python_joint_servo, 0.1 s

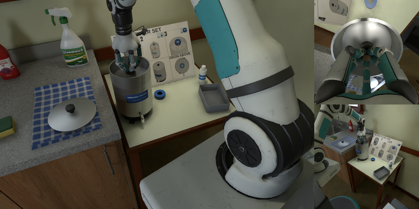R joints 2 37 88 0 55 -141, 658 -15 250, 0 0 -100, -75 66 0, 15, tips 0 -15 146, 15 -4 146, 9 13 146, -9 13 146, -14 -5 146. Torso joints 715. Base. Camera -35 282 741, 62 -38 -69, -55 -84 -4
arm.servo_j([0.028, 0.640, 1.536, 0.005, 0.967, -2.455])
arm.gripper.move(0.015)
arm.move_thumb(0.000, -0.015, 0.146)
arm.move_index(0.015, -0.004, 0.146)
arm.move_middle(0.009, 0.013, 0.146)
arm.move_ring(-0.009, 0.013, 0.146)
arm.move_little(-0.014, -0.005, 0.146)
torso.move(0.715)
base.move(0.000, 0.000, 0.000)

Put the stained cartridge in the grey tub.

arm.servo_j([0.029, 0.591, 1.517, 0.005, 1.036, -2.456])
arm.gripper.move(0.000)
arm.move_thumb(0.000, 0.006, 0.132)
arm.move_index(-0.016, 0.005, 0.124)
arm.move_middle(-0.010, -0.013, 0.124)
arm.move_ring(0.010, -0.012, 0.124)
arm.move_little(0.014, 0.004, 0.124)
